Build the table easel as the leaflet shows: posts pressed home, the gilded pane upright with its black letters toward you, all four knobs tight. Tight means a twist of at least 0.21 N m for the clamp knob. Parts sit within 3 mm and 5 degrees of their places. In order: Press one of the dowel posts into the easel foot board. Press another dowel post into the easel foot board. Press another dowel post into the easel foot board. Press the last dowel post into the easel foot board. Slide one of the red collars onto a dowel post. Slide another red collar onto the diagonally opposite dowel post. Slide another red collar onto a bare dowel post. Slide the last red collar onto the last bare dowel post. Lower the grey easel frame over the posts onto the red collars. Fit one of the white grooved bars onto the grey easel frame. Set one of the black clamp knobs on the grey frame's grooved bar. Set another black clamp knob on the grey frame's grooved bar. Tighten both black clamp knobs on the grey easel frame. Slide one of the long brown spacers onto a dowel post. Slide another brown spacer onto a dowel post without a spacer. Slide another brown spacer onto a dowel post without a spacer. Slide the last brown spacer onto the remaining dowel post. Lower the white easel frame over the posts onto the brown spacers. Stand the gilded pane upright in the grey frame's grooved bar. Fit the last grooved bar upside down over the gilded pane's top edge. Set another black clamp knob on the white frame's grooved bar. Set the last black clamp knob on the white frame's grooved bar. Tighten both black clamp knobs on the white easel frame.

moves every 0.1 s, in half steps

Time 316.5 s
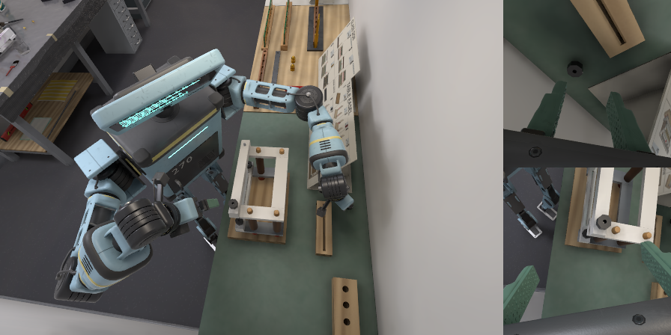C559 R451662314518588544592469523109e385665272 L561739354527594521442498581044e534675417

L569570509499456498500
L552552505498466499500
L534534500498478499500
L518520499499490498500
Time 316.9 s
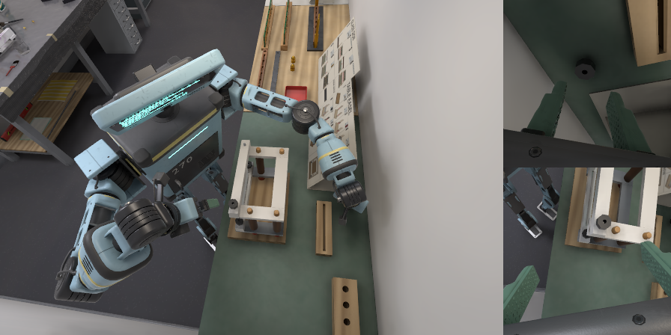C559 R451662314518588544592469523109e385665272 L574751356520594527422499562044e531684409

L508508498499496498500
hold
hold
hold
hold
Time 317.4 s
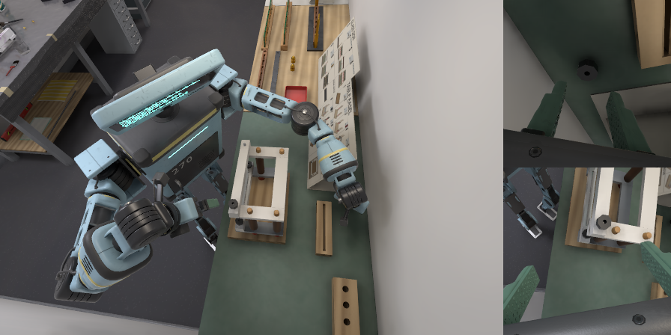C559 R451662314518588545592469523109e385665272 L574752355521594528421500561044e530685408

L503512503
L506526507
L508542512
L510548514
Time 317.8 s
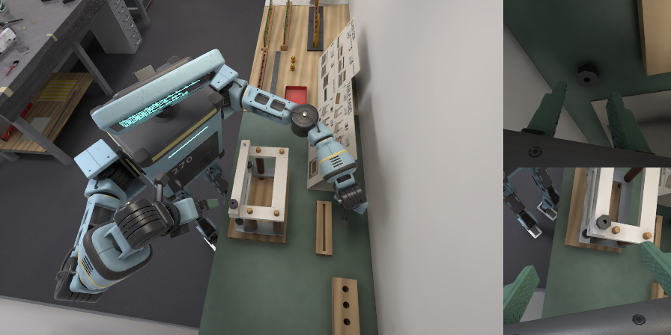C559 R451662314518588545592469523109e385665272 L576758357521594527421499561044e530687408

L511548516
L510542512
L510540512
L507538510
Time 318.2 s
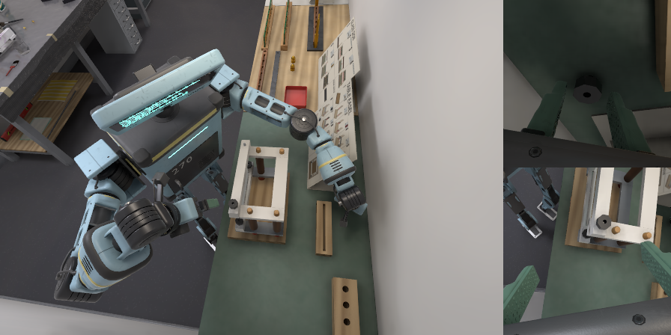C559 R451662314518588545592469523109e385665272 L578768360521594528421499561044e529693408

L507530508
L506520505
L503510503
hold
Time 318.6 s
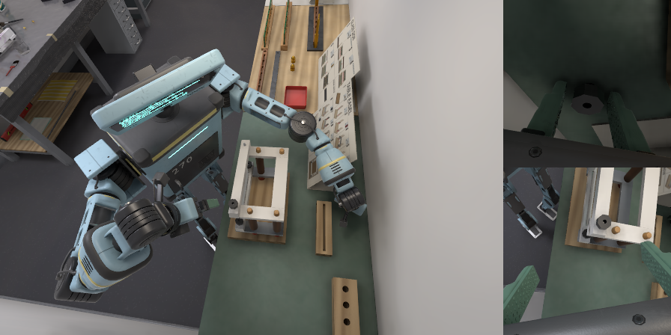C559 R451662314518588545592469523109e385665272 L579772361521594527421499561044e528696408

hold
L500500500500500500460
L500500500500500500460
L500500500500500500460
L500500500500500500471
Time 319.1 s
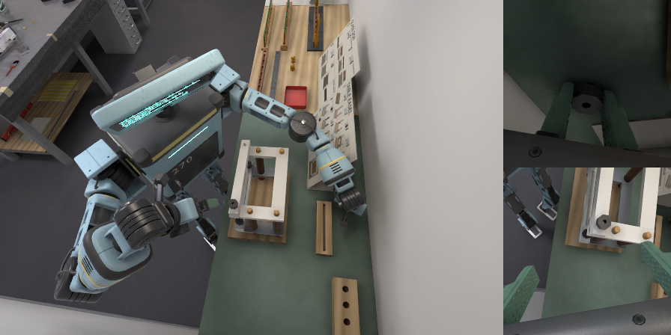C559 R451662314518588545592469523109e385665272 L579772361521594527421500561029e528696408

L500498500
L500484500
L498464501
L488438502500492500500
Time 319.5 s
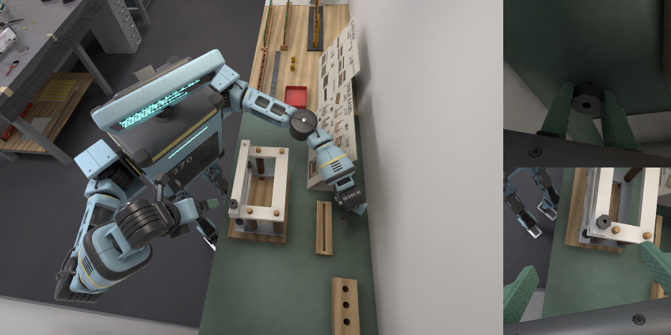C559 R451662314518588545592469523109e385665272 L579769361521594527421500561029e530693410

L476422503500480500500
L470426505501460502500
R500500500 L466446506501442502500
L470460503501432502500
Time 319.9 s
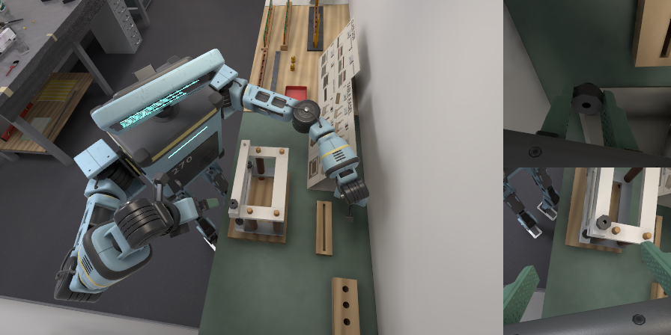C559 R451662314518588545592469523109e385665272 L572753362512594532407500537029e532686412

L473468502500430500500
L473470502500432500500
L474470504500434500500
L475470501500432500500
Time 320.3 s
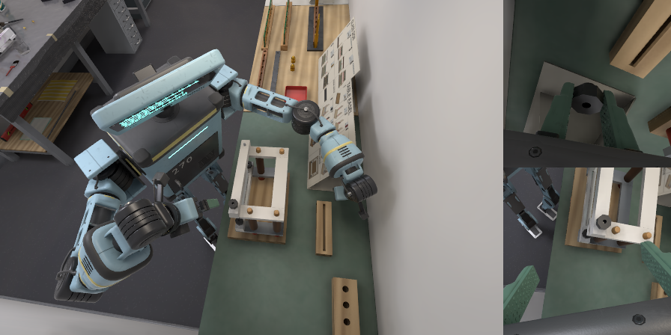C559 R451662314518588545592469523109e385665272 L567746362495594534401500486029e531684410

L475470501501432502500
L475470501501432502500
L477470499500432500500e510484520
L477472499500432500500e514484527
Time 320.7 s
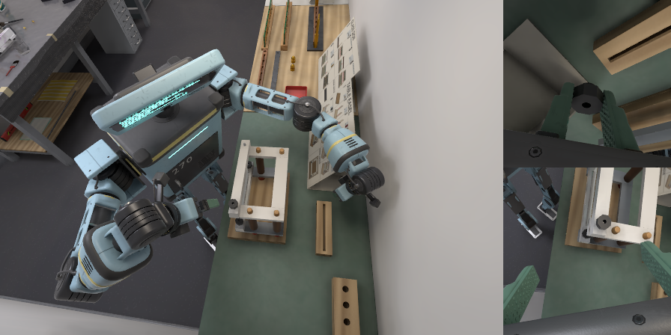C559 R451662314518588545592469523109e385665272 L561739362479594527421500439029e532682412

L477470499500432500500
L476470497501432502500
L478470496501432502500
L480470496500432500500
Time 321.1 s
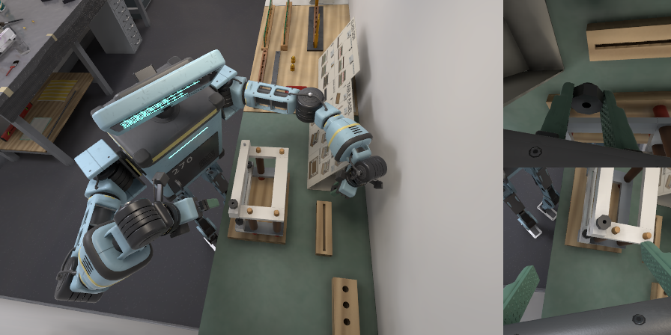C559 R451662314518588545592469523109e385665272 L556733362468594513462500408029e535679421

L480470496500432500500
L480470496500432500500
L480472496501430502500
L482470495501430502500
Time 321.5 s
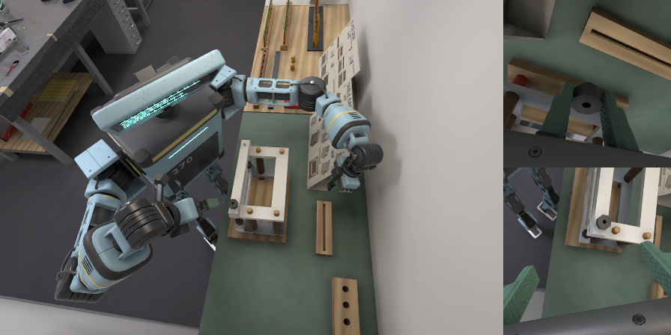C559 R451662314518588545592469523109e385665272 L552727361466594498506500400029e538677432

L482470497500432500500
L484470496500432500500
L484470496498432501500
L485472498498432501500e499480546
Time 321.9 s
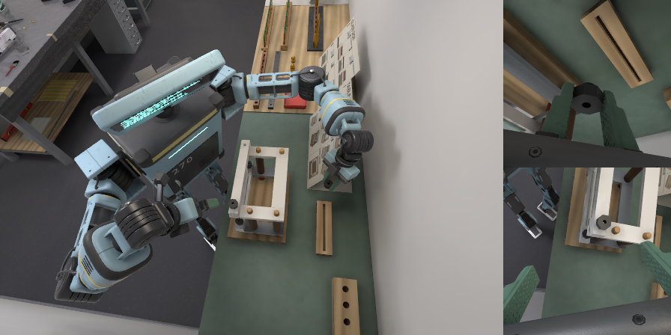C559 R451662314518588545592469523109e385665272 L548720360473594479560500420029e539675444

L485476498501432502500e498478542
L483484499501432502500
L481502499501436502500
R500496500500500500500 L479540500500458500500
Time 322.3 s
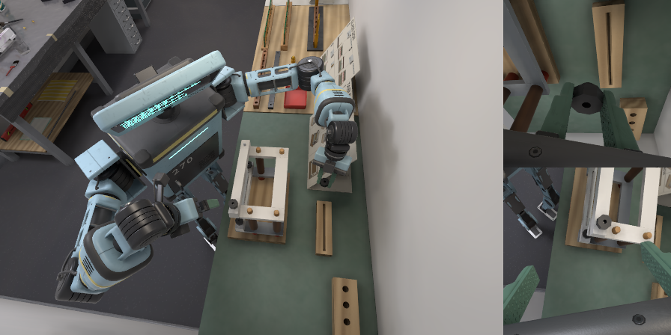C559 R451662314518588545592469523109e385665272 L544717359486594469592500460029e538671452

L478586502500480500500
L484596503
L494580502
L498554501
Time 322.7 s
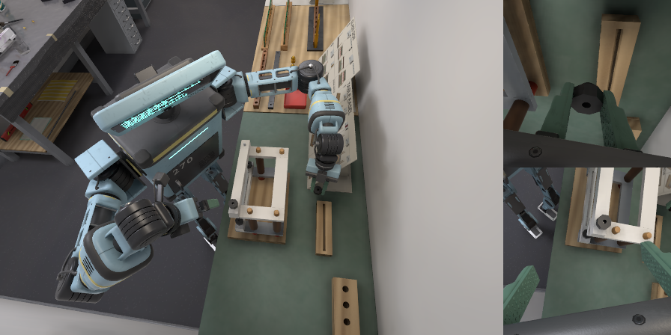C559 R451662314518588545592470523109e385665272 L541735360489594468595500468029e538678454

L500532500
L500514500
hold
hold
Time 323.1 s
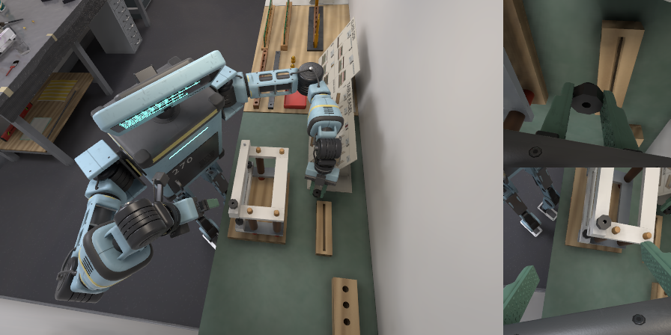C559 R451662314518588545592469523109e385665272 L541739360489594468595500468029e539680454

hold
B497501505
B490505519
B481509537
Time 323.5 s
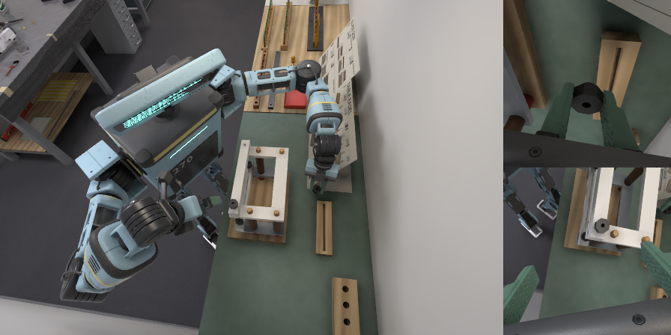C559 R454663317516587546592469526109e387665273 L541740367490594468596501471029e537680459

B474512551
B471513556
B474511550
B481508537
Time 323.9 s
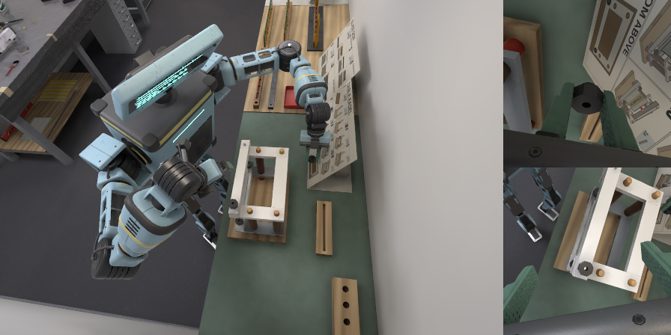C559 R461662340509588547586470541109e403665283 L540739402495594466599500487029e521680490

B491504518
hold
hold
hold
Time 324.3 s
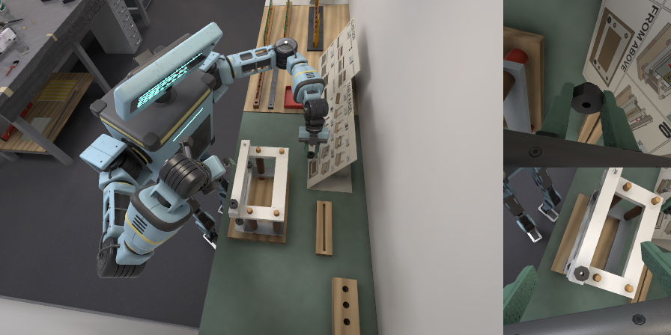C559 R462662340508588547586470542109e405665285 L540739404496594466599500488029e517680496

hold
hold
L500500500
hold
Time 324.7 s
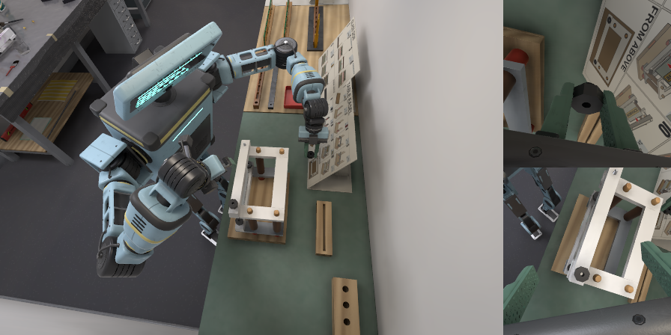C559 R461662341508588547586469542109e405665285 L539739404496594466599500488029e517680495

hold
hold
L497496503500510500500
L491492505500522500500
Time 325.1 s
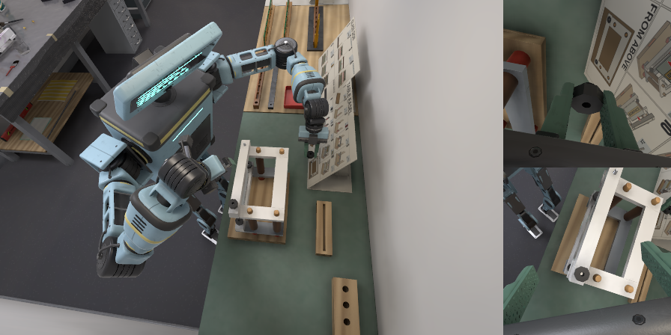C559 R461662341508588547586469542109e406665285 L539739404494594466599500483029e517680495

L486488510500540500500
L481484514500556500500
L478480517500566500500
L476478518500570500500
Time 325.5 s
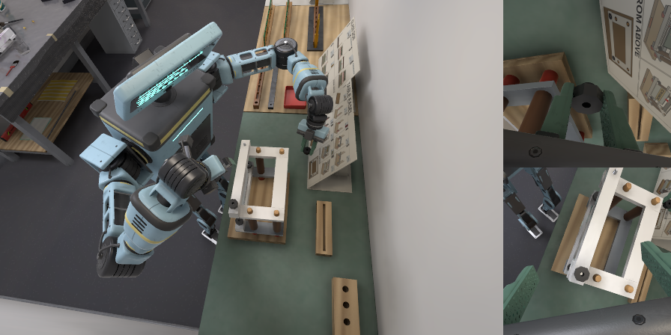C559 R461662341508588547586470542109e406665285 L535735408480594471582500443029e518680495

L476478518500570500500
L479478519500570500500
L479478521502570499500
L479478521502570499500
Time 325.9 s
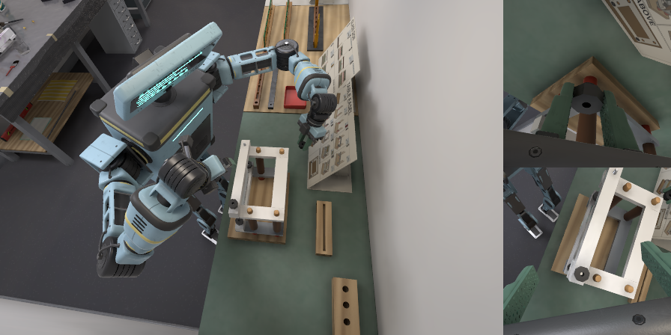C559 R461662341508588547586470542109e406665285 L530730412469594486542500409029e518679492

L479478521500570500500e504486480
L481480520500570500500e504484480
L481478520500570500500
L482480522502570501500
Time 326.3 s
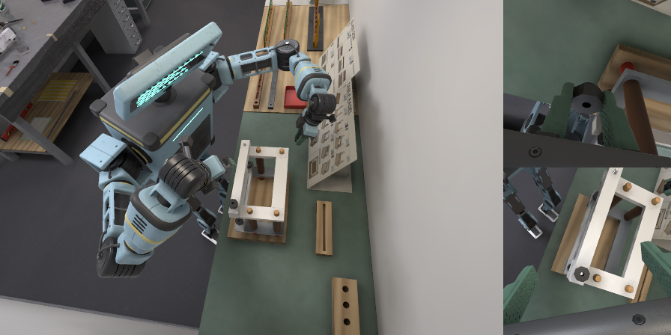C559 R461662341508588547586470542109e406665285 L526725417465594503490500400029e519677488

L483478520500570500500
L484478517500570500500
L484478515500570500500e501466483
L483480513500570500500e497448484
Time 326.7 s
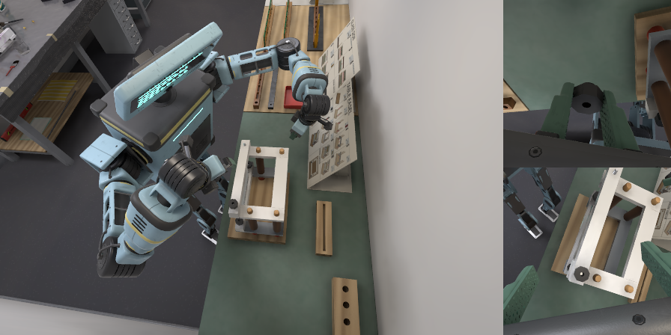C559 R462662341508588547586470542109e406665285 L522721420472594521440500420029e520673484

L484480511500570500500e495448485
L483480507500570500500e493444483
L483484505502570499500e492448486
L484482503500570500500e490450486
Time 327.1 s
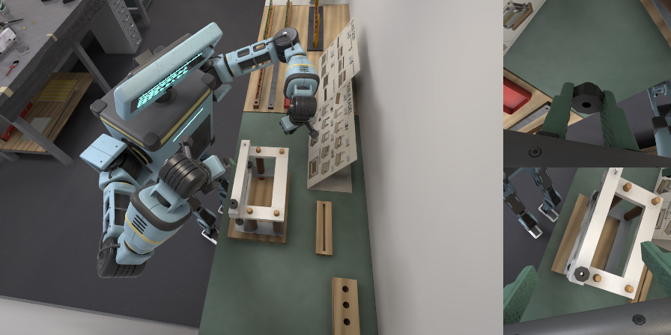C559 R461662341508588547586470542109e406665285 L519717422484594531411500455029e518661481

L484482501500570500500e490460488
L482484497500570500500e491466490
L483482493500570500500e491468490
L483484491501568502500e493478492
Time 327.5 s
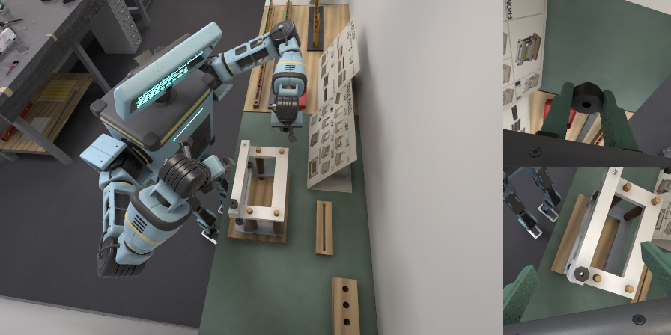C559 R461662341508588547586470542109e406665285 L515713421504594535401499514029e516653479

L482484489500568500500e494484495
L481484487500570500500e495486497
L479486485500570500500e497492497
L478486484500570500500e498494501
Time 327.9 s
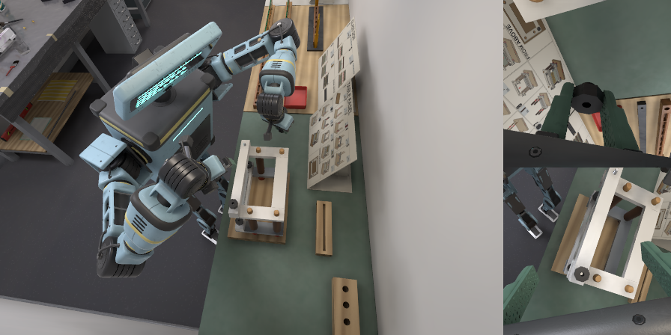C559 R461662341508588547586470542109e405665285 L510710418521594528422499562029e515650478

L480486483500568500500e497492503
L478486484501568502500e498496509
L478484482501570502500e498498509
L478486482500570500500e497496511
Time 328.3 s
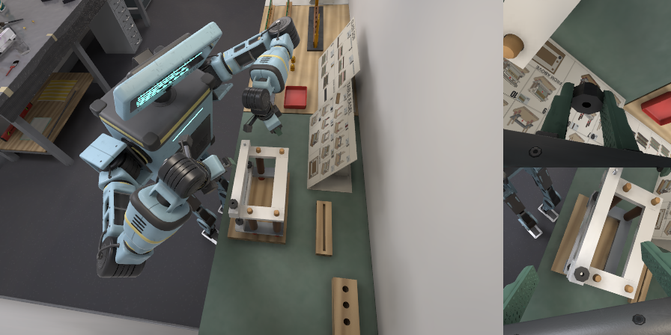C559 R461662341508588547586469542109e405665285 L506706414532594513464499593029e515649479

L476486482500570500500
L475486480500570500500
L474486483501570502500
L474486483501570502500
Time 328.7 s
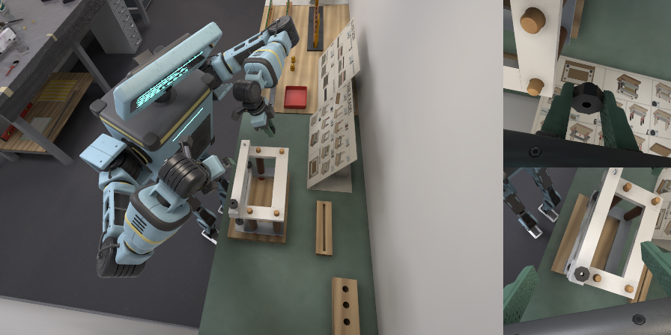C559 R461662341508588547586469542109e406665285 L501704410534594497511499599029e515650482

L473486481500568500500e500504521
L473486481500568500500e503514518
L471484481500570500500e505520517
L472486483498570501500e501518518
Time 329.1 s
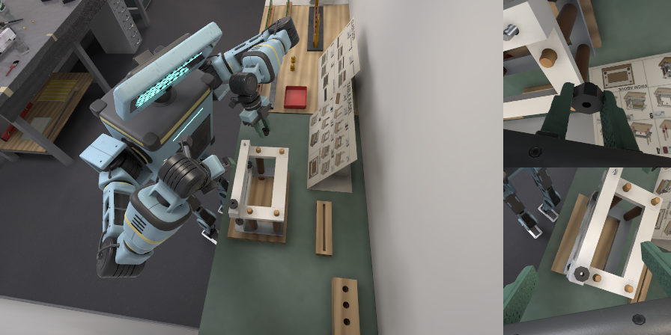C559 R461662341508588547585469542109e406665285 L495700406528594480559499580029e515652485

L470488484500570500500e503516516
L468484484500570500500e503514510
L466484483501570502500e503512503
L463484482501570502500e505512494
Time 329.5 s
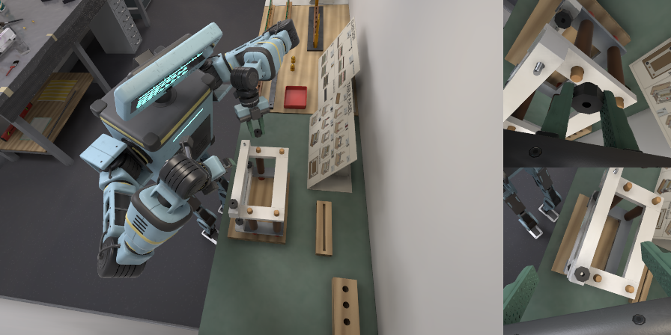C559 R461662341508588547586470542109e406665285 L487697402511594468594500533029e516656488

L456474478500570500500e504502480
L449478476500566500500e505498469
L449492476500546500500e506496463
L456510480500526500500
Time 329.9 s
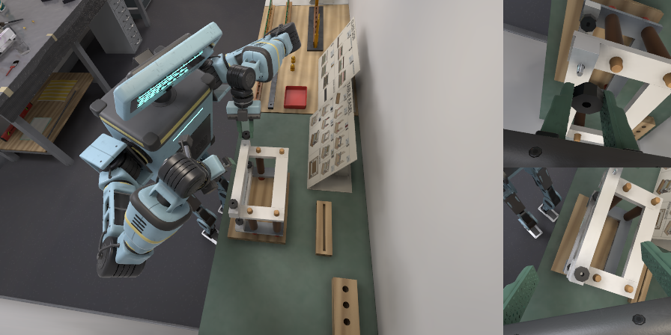C559 R461662341508588547586469542109e406665285 L476694397497594467600500492029e517655482

L476522488500512500500
L493522498
L499514502
L501506502
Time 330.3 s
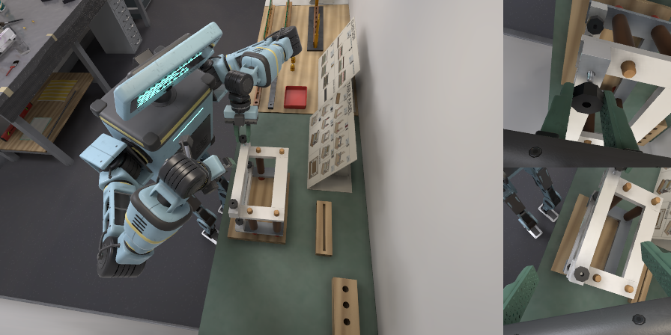C559 R462662341508588547586470542109e406665285 L474697397496594467599500489029e518657479

hold
hold
hold
L500504500
L500508500
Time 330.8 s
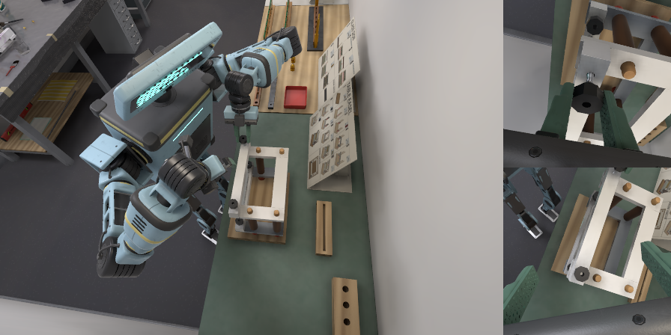C559 R461662341508588547586469542109e406665285 L474698396496594467599500489029e518657479

L500510500
L502510499
L502510499
L500510500
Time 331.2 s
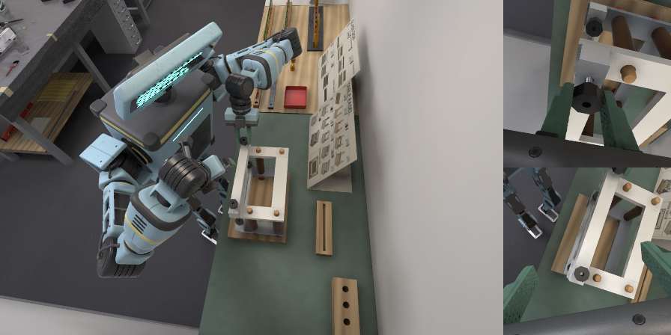C559 R461662341508588547586470542109e406665285 L475700396496594467599500489029e518659479

L500510500
L500510500
L500506500
hold
hold
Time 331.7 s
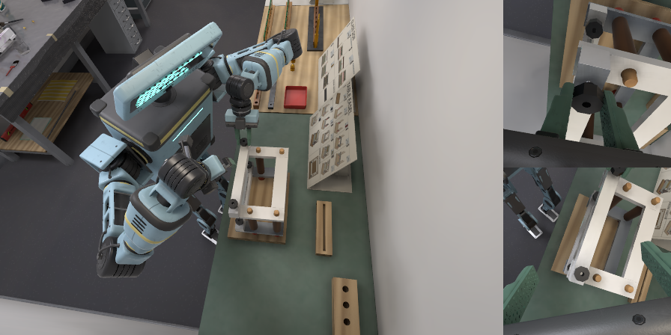C559 R461662341508588547586469542109e406665285 L474702396496594466599500489029e518660479

L500502500500500500515
R500502500498500501460e491490498 L500498500
R503518497490498501460e489482499 L500484506
R508538493480494502460e492478502 L502464512
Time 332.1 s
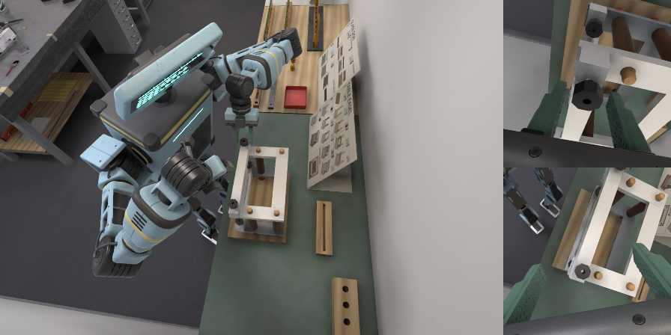C559 R462664340507589545585471543093e404663285 L474700397496594466599500489044e518659479

R516570489464488505460e498472507 L502440522500498500500
R522596483452484506463e506464513 L504426526500492500500
R523598480449484505500e515472514 L505454515504468501500
R521582481457488502500e517476516 L504488501506444500503
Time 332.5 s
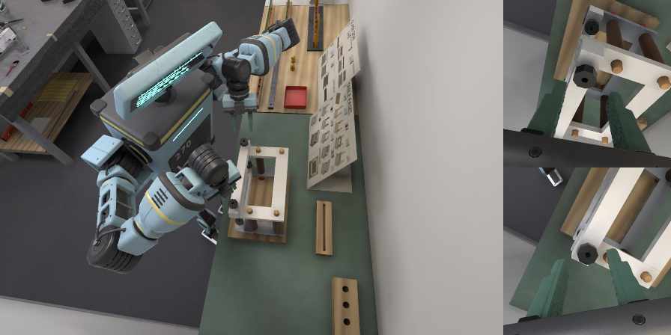C559 R466684337500599510580494560041e406657288 L475688401502595468600501506044e515652483

R514558485469492501500e514482512 L505502494508434500500
R507534489481494499500 L503502495507432502500
R503516497491496498500 L502504499507430504495e485460469
L504500499507430504500
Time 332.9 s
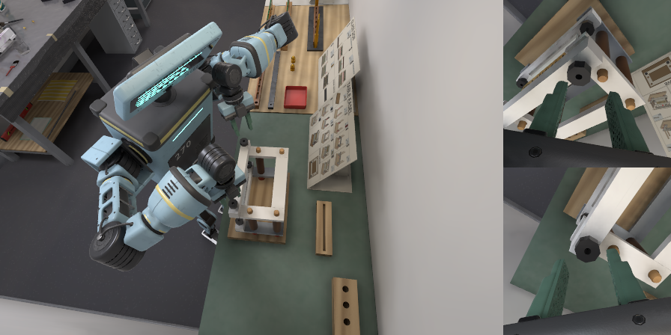C559 R468690335501600498577501563041e408655289 L476688400515596478583500555042e512643476

L502502499506432505500e479460473
L500506500506432507500
L502502499504430507500
L500500500504430505500
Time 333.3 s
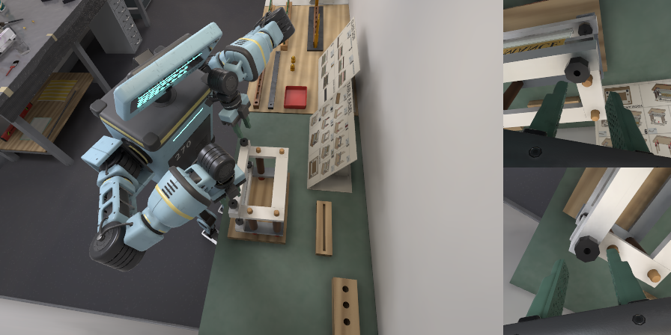C559 R468690335501600498577501563041e408655289 L477689400519598491544500590042e508636470

L498502501502432506500e482474480
L498502499502432508500
L498502499500432508500
L499502498498432509500e485482492
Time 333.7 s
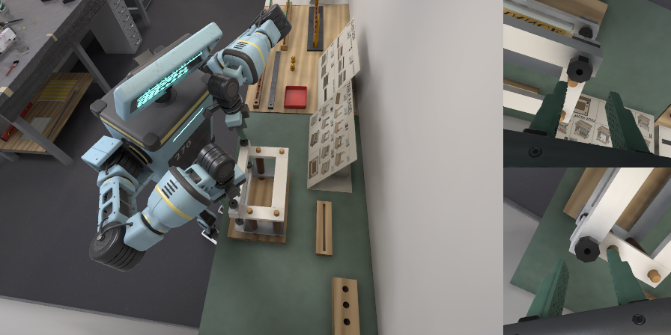C559 R468690335501600498577501563041e408655289 L476690400515599502494499600042e505631466

L497502497498430507500
L497502497498430507500
L497502497496432507500
L496502495496432507500e487484504
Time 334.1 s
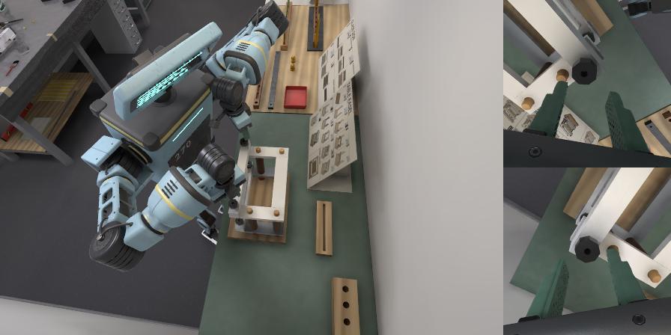C559 R468690335501600498577501563041e408655289 L475690399509599506449500586042e503628466

L496502495495432506500
L496502495493432504500
L498500494493432504500
L499502496493434504500
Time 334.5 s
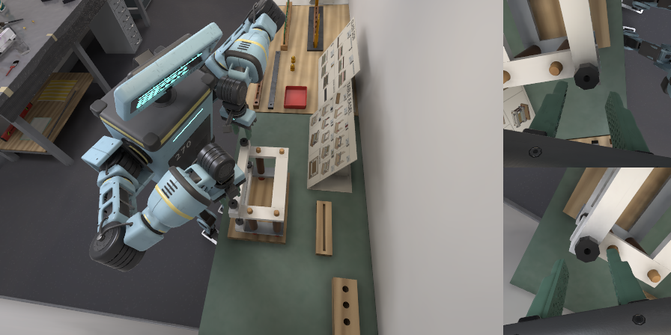C559 R468690335501600498577501563041e408655289 L475690398502600504410500544042e500625467

L498502494495442504500e504502507
L499502496494452502500
L501502496496468501500
L499502498498482501500
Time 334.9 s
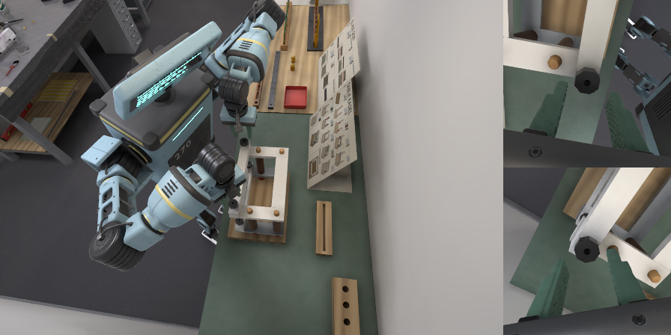C559 R468691335501600498577501563041e408655289 L475691397499600501401499514042e500625469

L499498498498492501500
hold
R500500500 L500500500500500500500
hold
R500502500 L500502500
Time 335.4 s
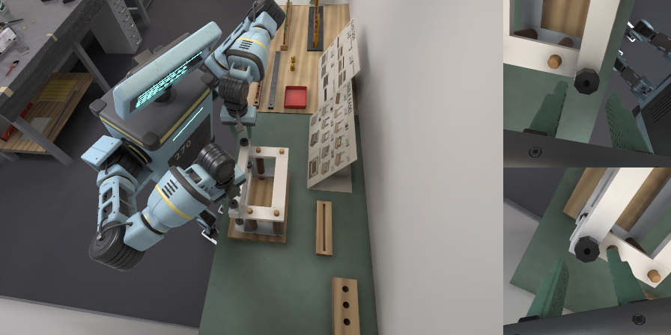C559 R468690335501600498577501563041e408655289 L475691397499600501401499512042e500624469

R500514500 L500514500
R500528500 L500526500
R500538500498500501500 L500538500
R500542500 L500542500
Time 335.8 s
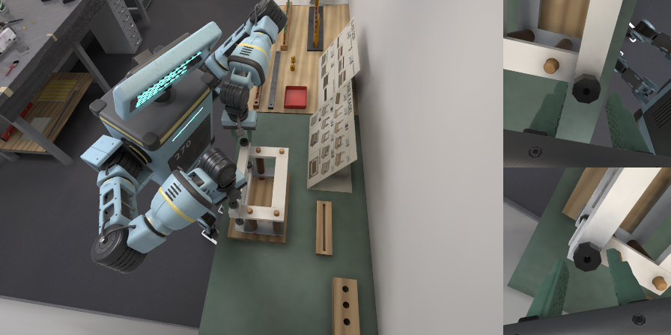C559 R468696335501600498577501563041e408657289 L474696397499600501401499512042e501626468

R500538500 L501536502
R500528500 L501526502
R500514500 L500514500
hold
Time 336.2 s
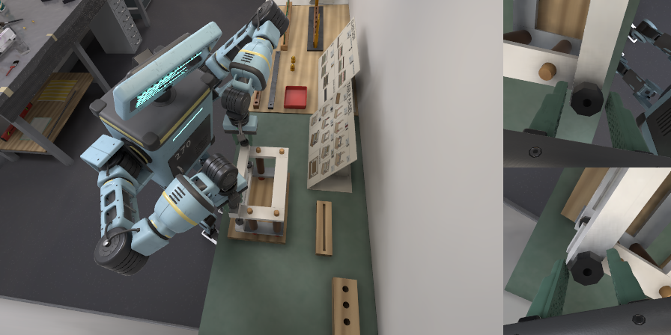C559 R468702335501600497577501563041e408660288 L474702397499600501401499512042e503628466

hold
R500500500500500500460 L500500500500500500460
R500500500500500500460 L500500500500500500460
R500500500500500500463 L500500500500500500460
hold
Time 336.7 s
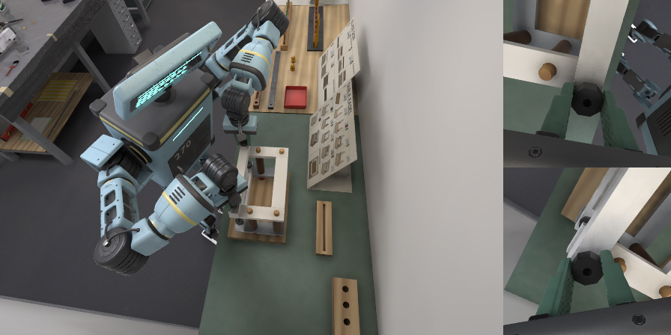C559 R468702335501600497577501563029e408660288 L474702397499600501401499512029e503628466

R500500500500508500500 L500500500500506500500
R500500500500544500500 L500500500500544500500e507512496
R500500500500584500500 L500500500500584500500
R500500500502602499500e495482504 L500500500500602500500
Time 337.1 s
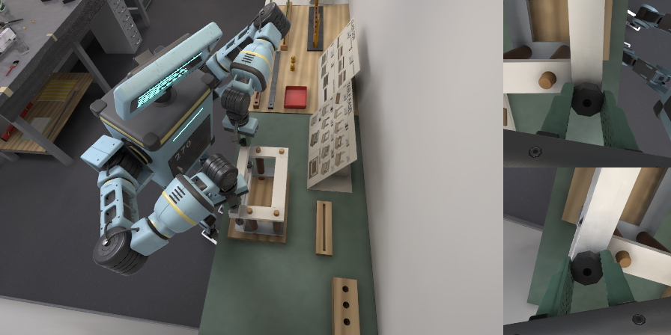C559 R468702335501600497594501535029e408659288 L474702397500600501410499543029e505631466

R500500500502604499500 L500500500500604500500
R500500500500604500500 L500500500500604500500e520530496
R500500500500604500500 L500500500500604500500
R500500500502606499500 L500500500500604500500
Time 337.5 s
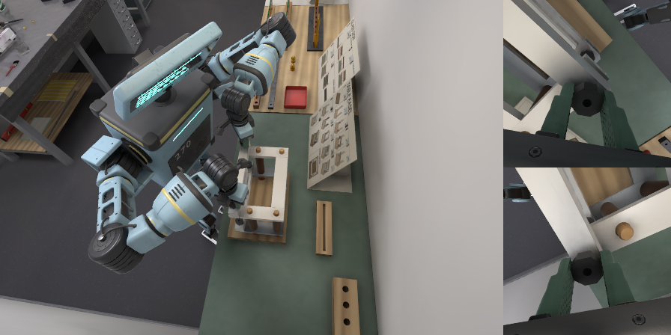C559 R468702335500600497591499458029e407655289 L474702397500600501467499594029e510638465

R500498500502606499500 L500500500500604500500e518530497
R500498500500604500500e493476506 L500500500500604500500
R500498500500604500500 L498500501500606500500
R500498500499606498500 L500500500500606500500
